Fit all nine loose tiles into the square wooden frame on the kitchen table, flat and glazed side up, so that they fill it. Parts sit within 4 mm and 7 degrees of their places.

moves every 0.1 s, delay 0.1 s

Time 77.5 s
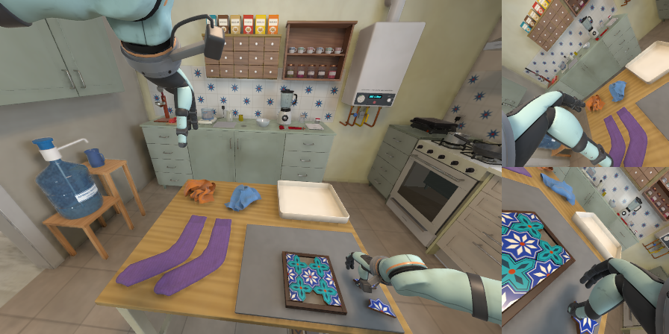C529 R591639327500600500501500600037t513514605i518562605m503564605e636561252 L472524326500600500514500401081t513510603i518411604m503410605e415497262

R539508496t500504500i500498500m500498500
R527509497t501509499i500495500m500496500
R514509498t500501500i500501500m500499500
R504507498t500498500
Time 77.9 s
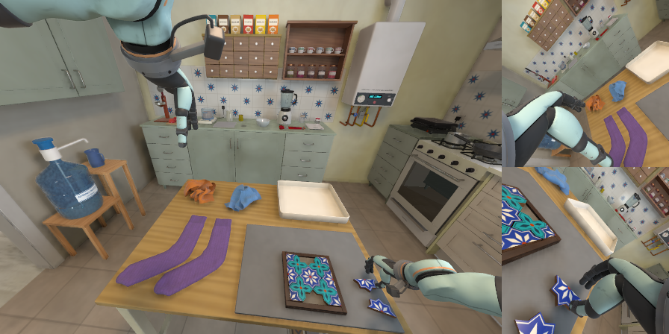C529 R603643326500600500501500600027t513520604i518559605m503561605e636557249 L472524326500600500514500401081t513510603i518411604m503410605e415497262

R501503498m500501500
Rm500501500
hold
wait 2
R501505499
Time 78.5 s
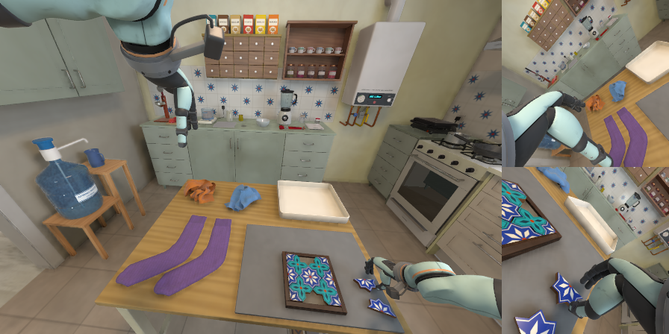C529 R603644326500600500501500600034t513516604i518563605m503562605e636558249 L471524326500600500514500401081t513510603i518411604m503410605e415497262

R501509498t500502500i500498500m500498500
R502511498t500505500i500497500m500499500
R502512498t500502500i500498500m500498500
R501509498t500502500
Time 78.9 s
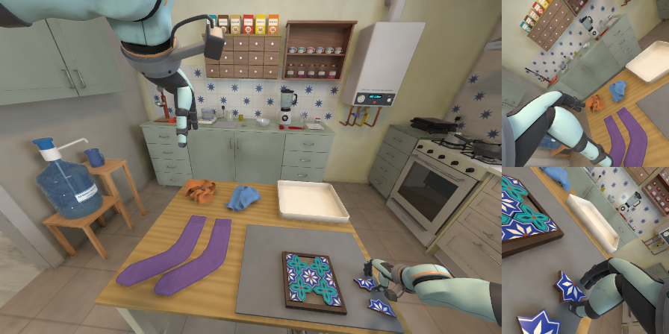C529 R603648326500600500501500600030t513519604i518561605m503561605e636563249 L472524326500600500514500401081t513510603i518411604m503410605e415497262

R501505498t500507498i500495499m500497499
Rt500501500i500499500m500499500
Rt500506499i500496499m500498500
Rt501510498i500493499m500497500
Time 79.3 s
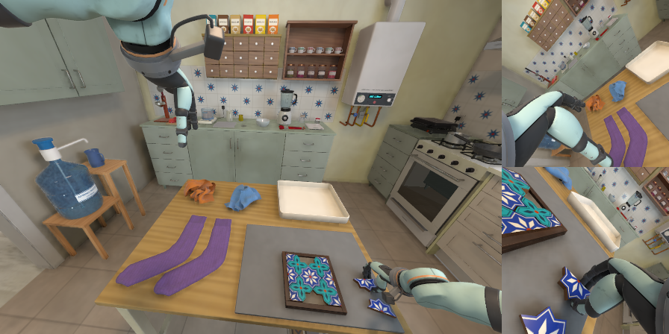C529 R603650326500600500501500600025t513521604i518559605m503559605e636564249 L471524326500600500514500401081t513510603i518411604m503410605e415497262

Rt501507499i500495499m500498500
Rt500505499
Rt500506499i500495499m500498499
Rt500508498i500494499m500497499
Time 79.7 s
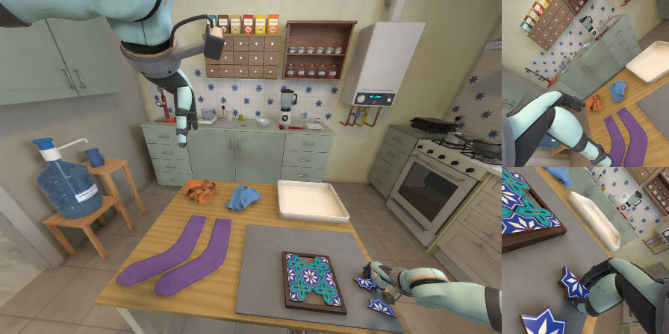C529 R603650326500600500501500600022t513523604i518557605m503558605e636564249 L472524326500600500514500401081t513510603i518411604m503410605e415497262

Rt501509498
Rt501510497i500492498m500496499
R502499499t501511497
R502495499
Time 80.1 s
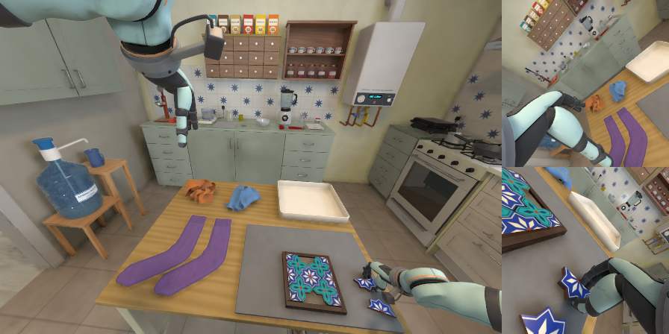C529 R603650326500600500501500600021t513523604i518557605m503558605e636564249 L472524326500600500514500401081t513510603i518411604m503410605e415497262

R501489498i499492498
R498482499500501500500
R492478502
R479481507500501500500
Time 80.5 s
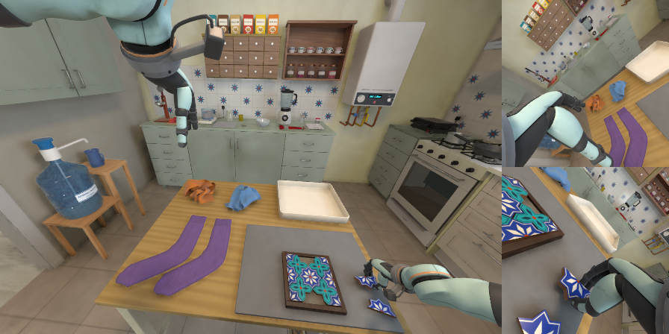C529 R602644327500600500502500600021t513523604i518557605m503557605e636558250 L471524326500600500514500401081t513510603i518411604m503410605e415497262

R467487512500502500500
R460493516
R458498517500502501500t502513497i500491498m500496499
R457500516t502515496i500490497m500495499
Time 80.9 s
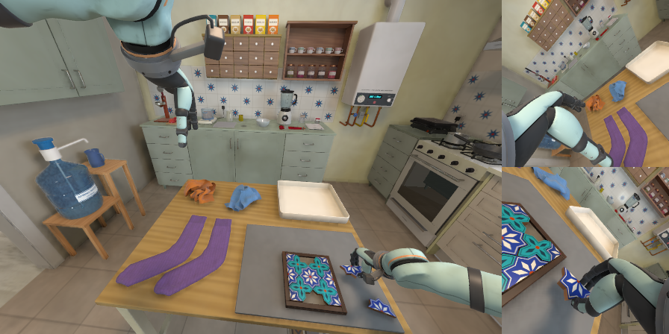C529 R586639333500600500504500600021t513523604i517557605m503557605e633572258 L472524326500600500514500401081t513510603i518411604m503410605e416497262

R457500516501502500500
R457500516501503500500i499489497
R460502515e468532536
R469505512500501500500
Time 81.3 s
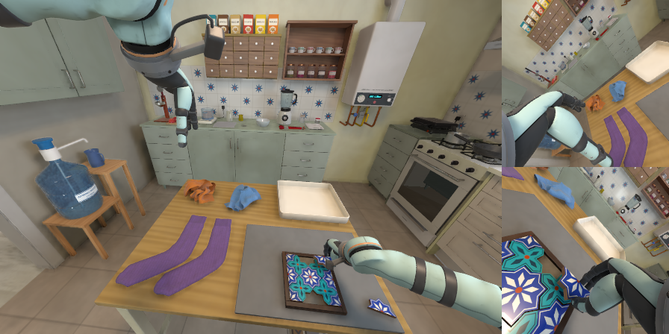C529 R566640340500600500508500600021t513524604i517557605m503557605e623587270 L472524326500600500514500401081t513510603i518411604m503410605e415497262

R480507507
R491506503501501501500
R499505500
hold
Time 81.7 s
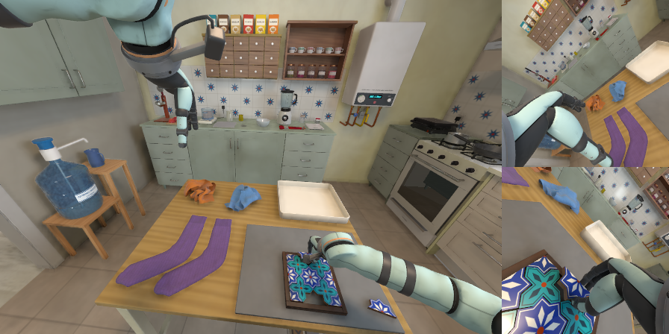C529 R558643344500600500509500600021t513524604i517557605m503557605e618592274 L472525326500600500514500401081t513510603i518411604m503410605e416497261

hold
hold
R502501499500499501500
R502502499501497502500
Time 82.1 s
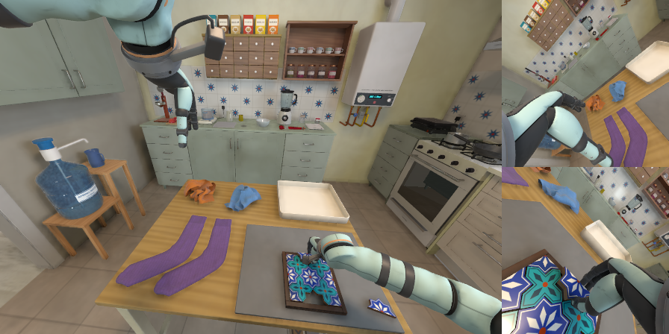C529 R558643344499600501509500600021t513524604i517557605m503557605e618592274 L472525326500600500514500401081t513510603i518411604m503410605e416497262

R502503499
R502503499
R502503499t500515495
R501503499t500511497i500492498m500496499
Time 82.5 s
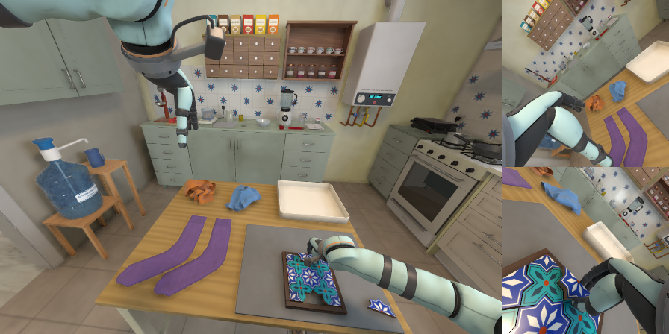C529 R558645344498600501507499600021t513524604i517557605m503557605e619592273 L472525326500600500514500401081t513510603i518411604m503410605e416497262

R501502499t500504499i500497499m500499499
Rt501499500i500501500m500501500
Rt501498500i500501500m500501500
Rt501498500i500502500m500502500
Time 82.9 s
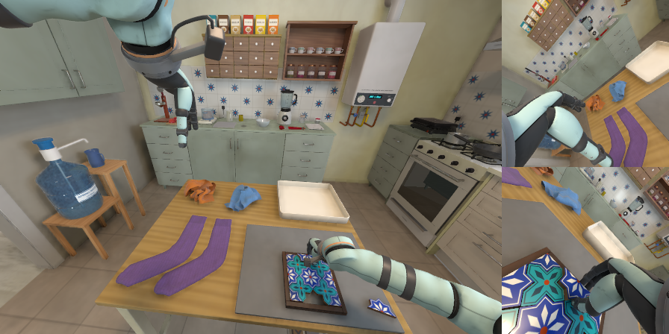C529 R558645344498600501507499600023t513523604i517558605m503558605e619592273 L472525326500600500514500401081t513510603i518411604m503410605e416497262

Rt500497500i500502500m500502500
Rt500496500i500502500m500503500
R501501499500500500500m500502500
Rt500496501m500501500
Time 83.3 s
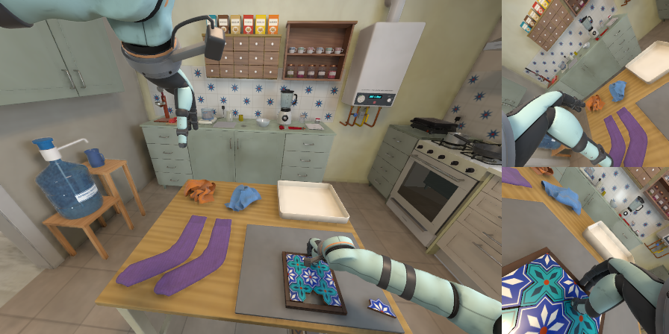C529 R558645344498600501507499600027t513522603i517560605m503561605e619593273 L472525326500600500514500401081t513510603i518411604m503410605e416497262

Ri500499500
Rt501496501i500499500m500499500
R502501498
hold
Rt500496501
R501500498t500493501i500503500m500502500
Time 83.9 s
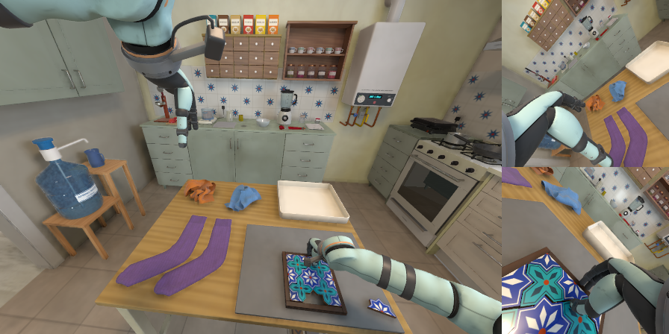C529 R558645344498600501507499600028t514520604i517560605m503561605e619592273 L472525326500600500514500401081t513510603i518411604m503410605e416497262

R502496498t500489501i500505500m500505500
R505491496t500489500
R515487489500502500500t499496500
R525486480500504500500t499501500
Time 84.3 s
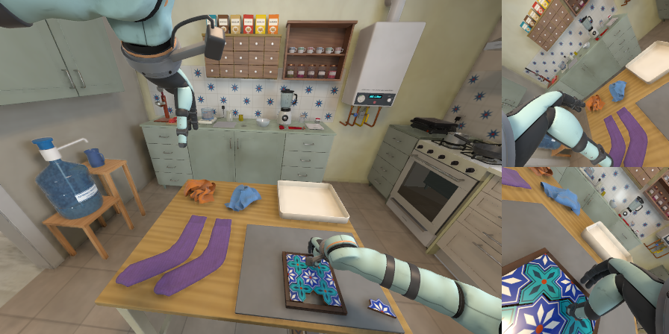C529 R561642342498600501508499600043t513510605i517565605m503565605e622589271 L472525326500600500514500401081t513510603i518411604m503410605e416497261

R532490474500505500500t499503500
R536496472499505500500t500503500
R538499471499506499500
R538500471500506499500
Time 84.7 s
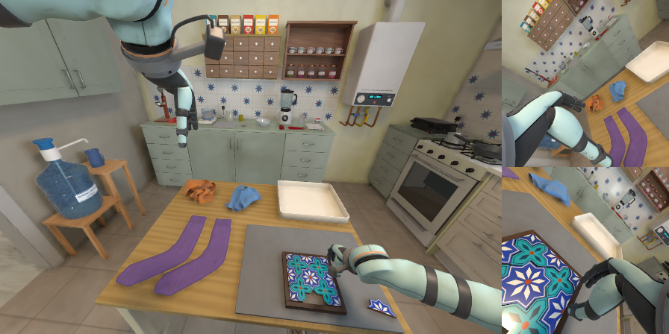C529 R576639330498600501516500599040t513513605i517565605m503566605e631578259 L472524326500600500514500401081t513510603i518411604m503410605e415497262

R538500471500505499500e513467480
R539501470499506499500
R539503470499506499500
R536505472500505500500
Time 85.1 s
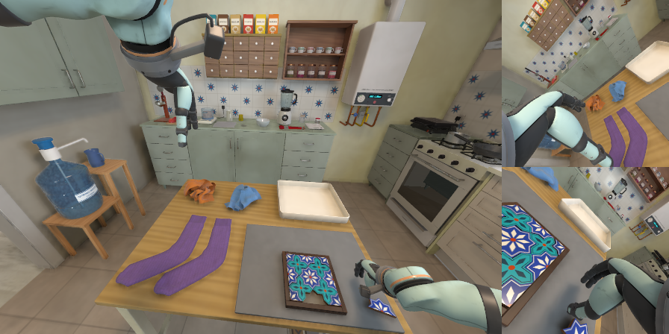C529 R592639317500600500524500597040t513513605i517565605m503566605e636558249 L472524326500600500514500401081t513510603i518411604m503410605e415497262

R529507478500504500500
R521509485499503499500
R512509492500502499500
R505507496
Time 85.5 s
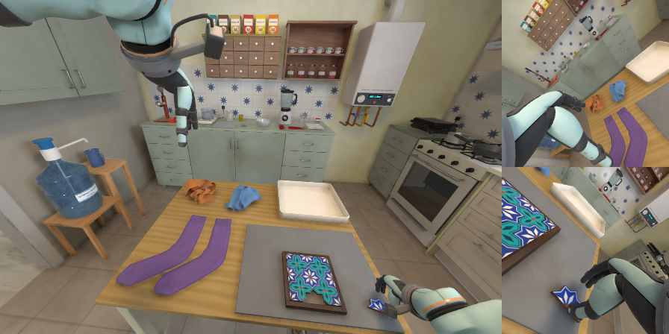C529 R601643311500600500528500596040t513513605i517565605m503566605e636552247 L472524326500600500514500401081t513510603i518411604m503410605e416497262

R502503498
hold
hold
hold
R502504499
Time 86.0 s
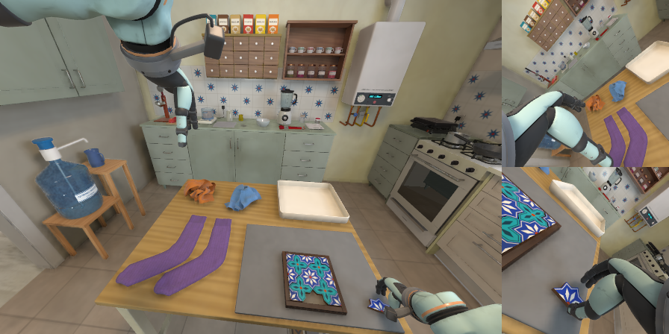C529 R600644311500600500528500596040t513513605i517565605m503566605e637553246 L472524326500600500514500401081t513510603i518411604m503410605e415497262

R502509499t500501500
R502511499t500506499i500497500m501498500
R502511498t500503500i501498500
R502509498m500499500
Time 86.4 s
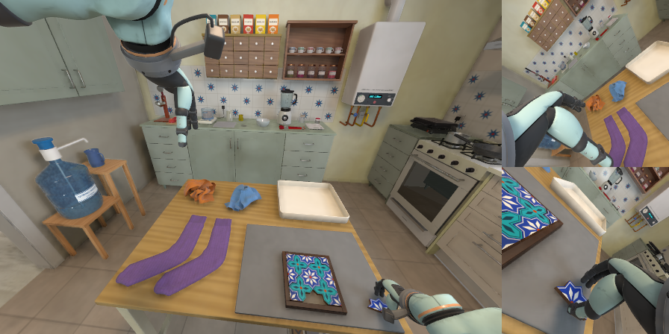C529 R600648311500600500528500596036t513516604i517564605m503565605e637559245 L472524326500600500514500401081t513510603i518411604m503410605e415497262

R502505498t500507499i500495499m500497499
Rt500501500i500499500m500499500
Rt500507499i500496500m500497500
R502500499t501511498i500493499m500496500
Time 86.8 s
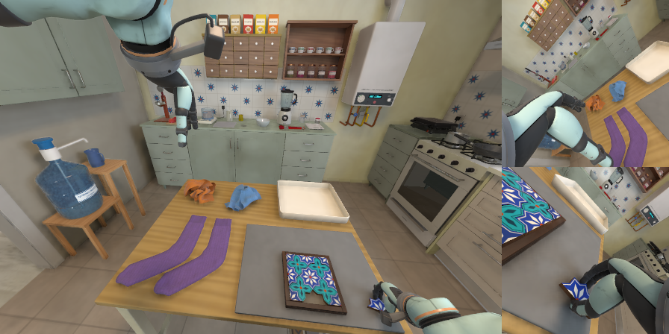C529 R600650311500600500528500596031t513519604i518561605m504563605e637561245 L472524326500600500514500401081t513510603i518411604m503410605e415497262

Rt501510498
Rt501510498i499492499m500495499
Rt500510498m500495499
Rt500511498
Rt501512497i500492498
hold
R502499498t501513497m501495499
R502495498i499492498
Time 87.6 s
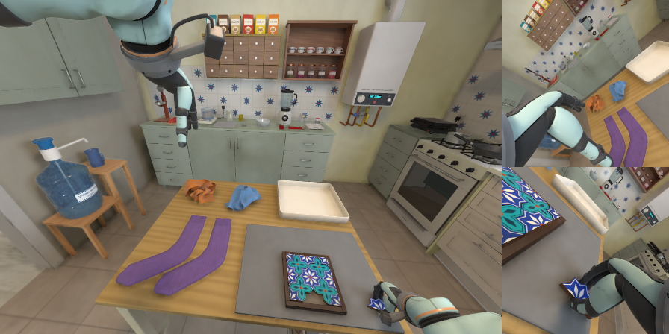C529 R600650311500600500528500596026t513521604i518559605m503561605e637561245 L472524326500600500514500401081t513510603i518411604m503410605e416497262

R501489498
R498482499
R492478499500499500500t501514496
R479481500500496500500i500491498m500494498
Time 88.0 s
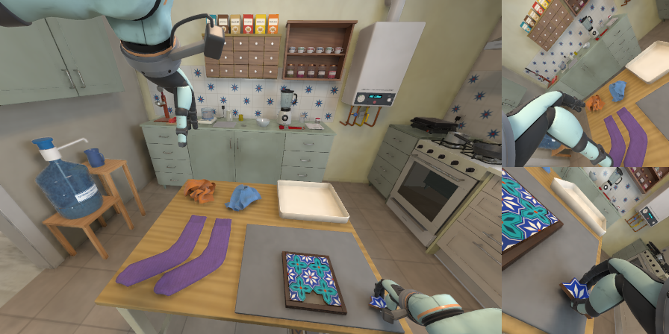C529 R599644311500600500528500596026t513521604i518559605m504561605e636554246 L472524326500600500514500401081t513510603i518411604m503410605e415497262

R465487502500494500500
R457493502500492500500t501515496i500490497
R454497502500492501500
R453500503500492501500e487556523
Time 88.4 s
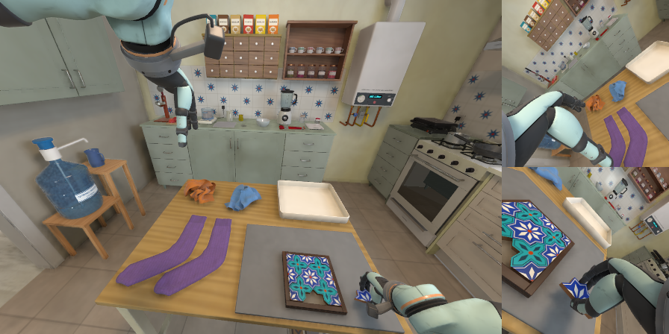C529 R582639312501600500518500598025t513521604i518558605m503560605e636568250 L472524326500600500514500401081t513510603i518411604m503410605e416497262

R453500503501492500500e481554527
R453501502501492500500e476552528
R456503502500492501500e473547528
R466505501500494501500e475537523
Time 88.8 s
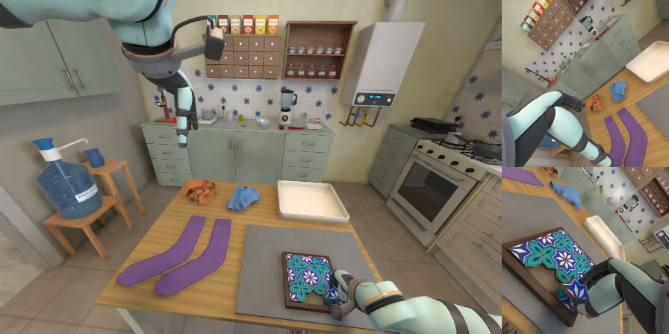C529 R560640314501600500506500600025t513521604i519558605m503560605e627589260 L472525326500600500514500401081t513510603i518411604m503410605e416497262

R478507500500496501500e480526516
R490507500e487515510
R499505500
R503503499
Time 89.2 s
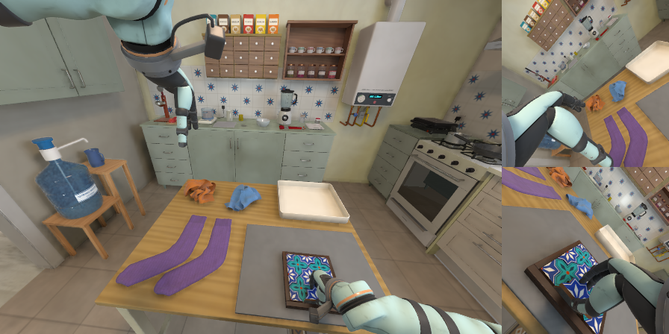C529 R551643314500600500501500600025t513521604i519558605m503560605e623595262 L472524326500600500514500401081t513510603i518411604m503410605e416497262

hold
R502500499
hold
hold
R501501499500501499500
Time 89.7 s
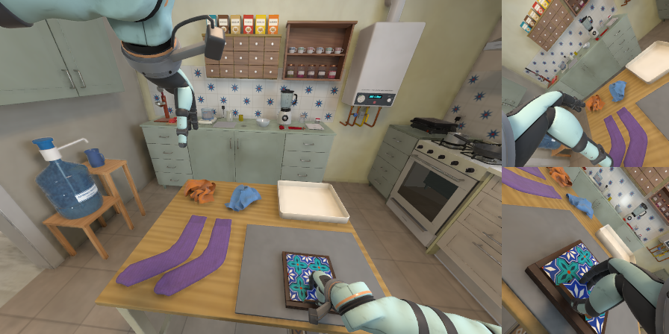C529 R551643314500600500501500600025t513521604i519558605m503560605e623595262 L472525326500600500514500401081t513510603i518411604m503410605e416497262

R501502499
R502503499500501499500
R502503499
R502503499
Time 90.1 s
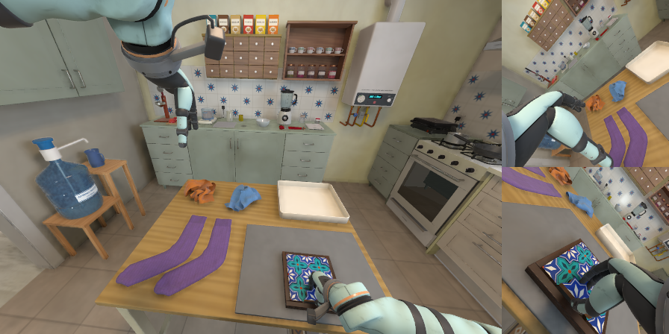C529 R552644314502600500502500600025t513521604i519558605m503560605e622596262 L472525326500600500514500401081t513510603i518411604m503410605e416497262

Rt501512497i499493498m501496499
R501501499t500504499i500498499m500498499
Rt500499500i500501500m500501500
Rt500499500i500501500m500501500
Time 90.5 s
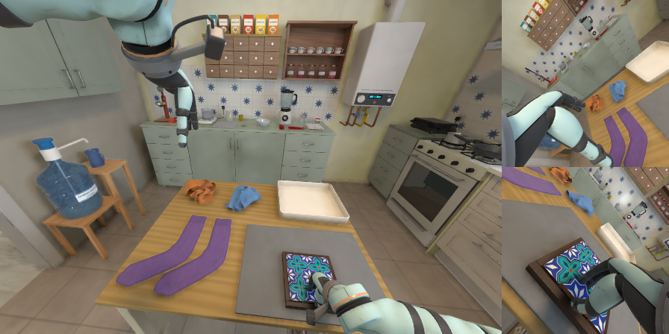C529 R551645314502600500502500600027t513520604i518559605m503561605e622597262 L472524326500600500514500401081t513510603i518411604m503410605e416497262

Rt500499500i500502500m500502500
Rt500498500i500503500m500503500
Rt500497500i500504500m500504500
Rm500504500
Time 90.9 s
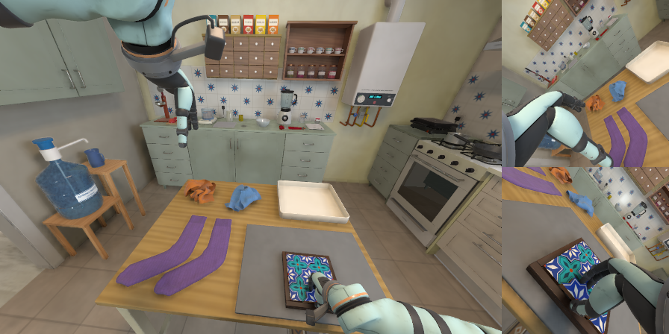C529 R551645314502600500502500600031t513518604i519561605m503563605e622597262 L472525326500600500514500401081t513510603i518411604m503410605e416497262

Ri500503500
Rm500502500
Rm500500501
Rm500499500
hold
Ri500499500
hold
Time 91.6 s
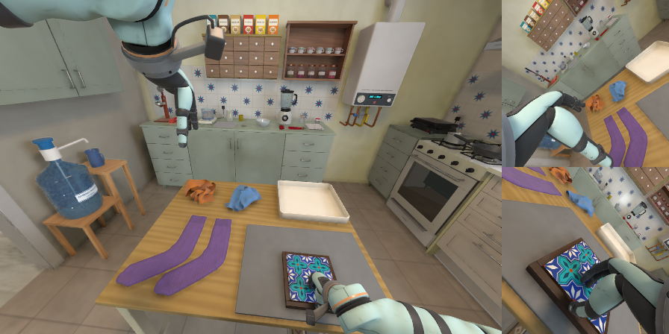C529 R551645314502600500502500600036t512516604i519564605m503565605e622597262 L472525326500600500514500401081t513510603i518411604m503410605e416497262

R502500499t500496500i500502500m500503500
R502497499t500490500i500509500m500510500
R502493499t500485500i499518500m500516500
R504487498t500482500i499516501m500518500
R507481496500499501500t500481499i499516500m500516500
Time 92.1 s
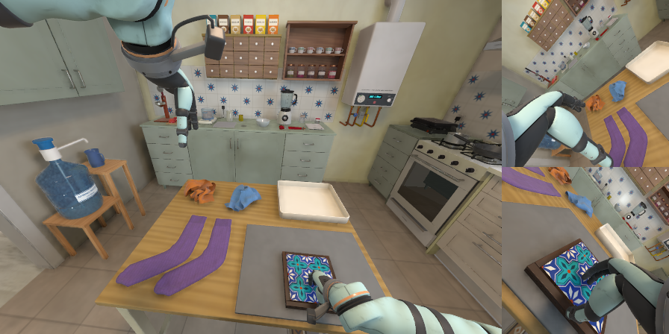C529 R552642314501600500502500600064t512503605i518579605m503579605e623595262 L472524326500600500514500401081t513510603i518411604m503410605e416497262

R511477495500498500500
R514475493500498500500i500506499
R512477493500497501500e505495494
R509484495e485548472
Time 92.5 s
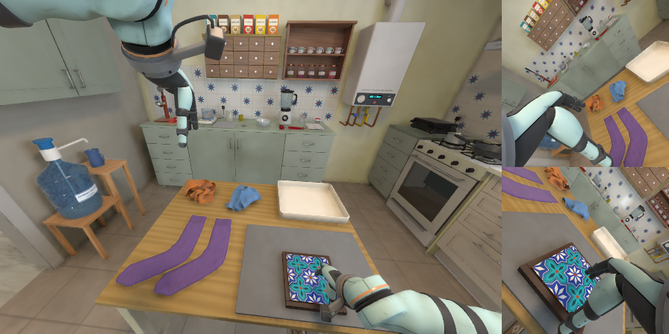C529 R556631312501600500498500600081t512490603i518589604m503589605e628587259 L472524326500600500514500401081t513510603i518411604m503410605e416497262

R509494497e478558473
Re485529491
R503501499
hold
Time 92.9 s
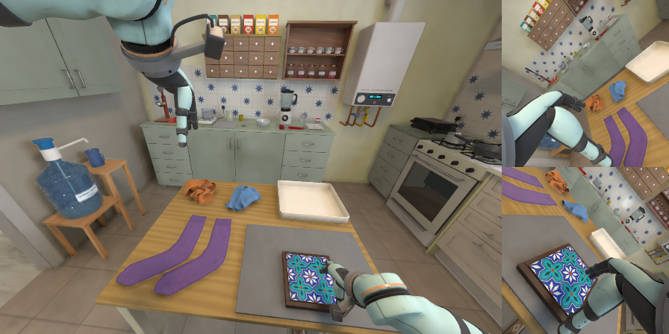C529 R558629311501600500498500600081t512490603i518589604m503589605e624601250 L472524326500600500514500401081t513510603i518411604m503410605e416497262

R502501499
hold
hold
hold
Re492509507
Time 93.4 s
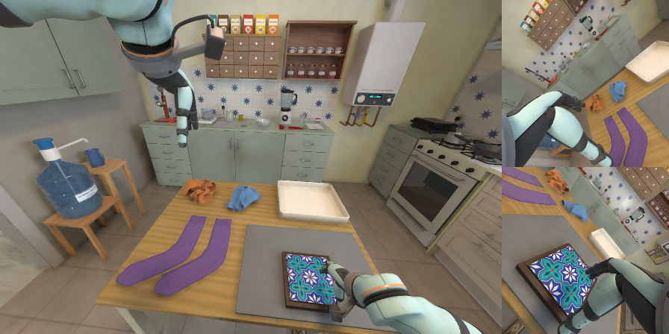C529 R558629311501600500498500600081t512490603i518589604m503589605e624601250 L472524326500600500514500401081t513510603i518411604m503410605e416497262

R502501499
hold
hold
R511496500500503500500
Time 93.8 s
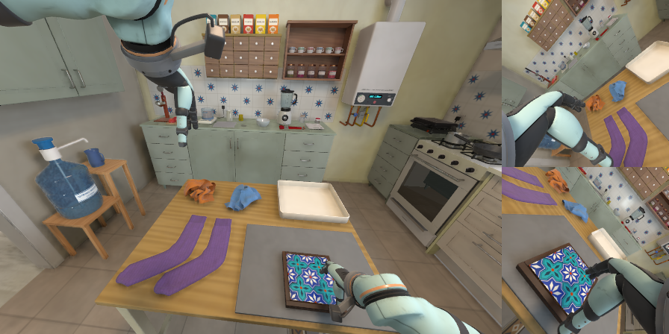C529 R558629311501600500498500600081t512490603i518589604m503589605e623602249 L472524326500600500514500401081t513510603i518411604m503410605e416497262

R521492502500505500500
R530488505500507500500
R538484507500509500500e510483496
R542483507500510500500e510483494
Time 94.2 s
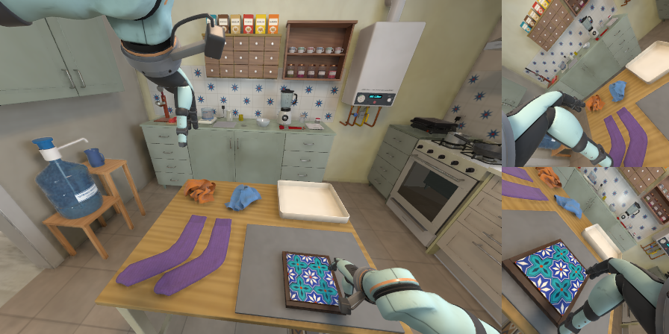C529 R568625313501600500507500600081t512490603i518589604m503589605e629594245 L472524326500600500514500401081t513510603i518411604m503410605e416497262

R542482507500510500500
R542482507500510500500
R542482507501510500500
R541483507501510500500e504488499
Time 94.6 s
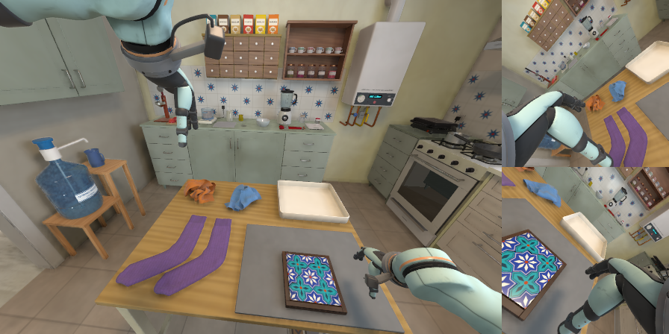C529 R585617317500600500522500598081t512490603i518589604m503589605e633586238 L472524326500600500514500401081t513510603i518411604m503410605e416497262

R540483507500510500500e503490503
R532486505500508500500
R522491503500505499500
R512496501500503499500
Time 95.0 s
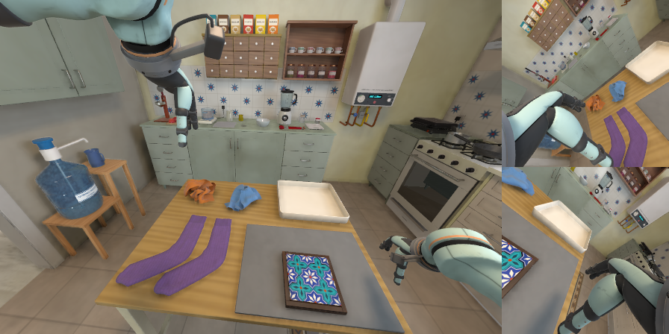C529 R600610320500600500535500594081t512490603i518589604m503589605e635583236 L472524326500600500514500401081t513510603i518411604m503410605e415497262

R505499499
hold
hold
hold
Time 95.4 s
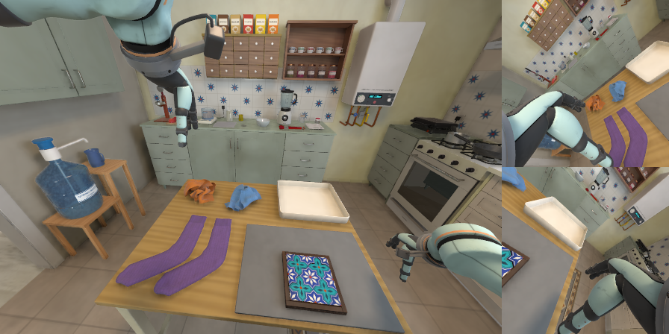C529 R602609321500600500536500593081t512490603i518589604m503589605e635583235 L472524326500600500514500401081t513510603i518411604m503410605e416497262

hold
hold
hold
hold
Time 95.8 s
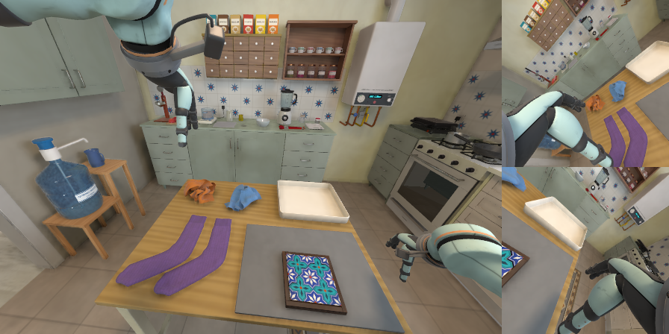C529 R602609321500600500536500593081t512490603i518589604m503589605e635583236 L472524326500600500514500401081t513510603i518411604m503410605e415497262

hold
hold
hold
hold
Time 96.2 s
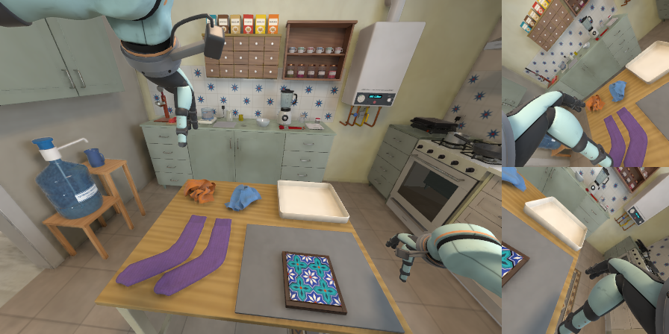C529 R602609321500600500536500593081t512490603i518589604m503589605e635583236 L472524326500600500514500401081t513510603i518411604m503410605e416497262

done
